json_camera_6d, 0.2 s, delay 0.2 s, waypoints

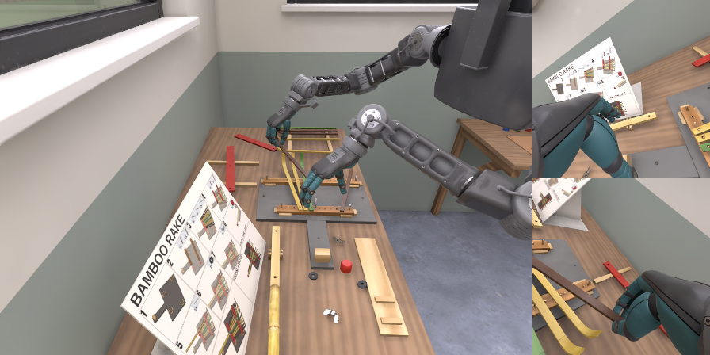R 48 -134 1219, 0 83 55, -91 22 -34, 8, tips 15 36 124, 23 59 125, 6 59 125, -10 43 55. L 152 44 843, 0 85 53, 95 -17 26, 96, tips 15 12 123, 21 -106 124, 4 -106 125, -13 -107 122. Base. Camera 650, 0 -84 -54
{"right": {"position": [0.048, -0.134, 1.219], "rotation": [0.404, 0.507, -0.762, -0.915, 0.222, -0.337], "gripper": 0.008, "thumb": [0.015, 0.036, 0.124], "index": [0.023, 0.059, 0.125], "middle": [0.006, 0.059, 0.125], "ring": [-0.010, 0.043, 0.055]}, "left": {"position": [0.152, 0.044, 0.843], "rotation": [-0.308, -0.508, 0.805, 0.951, -0.167, 0.260], "gripper": 0.096, "thumb": [0.015, 0.012, 0.123], "index": [0.021, -0.106, 0.124], "middle": [0.004, -0.106, 0.125], "ring": [-0.013, -0.107, 0.122]}, "base": [0.000, 0.000, 0.000]}

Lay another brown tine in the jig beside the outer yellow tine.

{"right": {"position": [0.040, -0.073, 1.210], "rotation": [0.192, 0.545, -0.816, -0.981, 0.099, -0.164], "gripper": 0.000, "thumb": [0.015, 0.051, 0.119], "index": [0.022, 0.051, 0.122], "middle": [0.006, 0.052, 0.122], "ring": [-0.010, 0.043, 0.055]}, "left": {"position": [0.152, 0.043, 0.842], "rotation": [-0.308, -0.509, 0.804, 0.951, -0.167, 0.259], "gripper": 0.096, "thumb": [0.015, 0.012, 0.123], "index": [0.021, -0.106, 0.124], "middle": [0.004, -0.106, 0.125], "ring": [-0.013, -0.107, 0.122]}, "base": [0.000, 0.000, 0.000]}
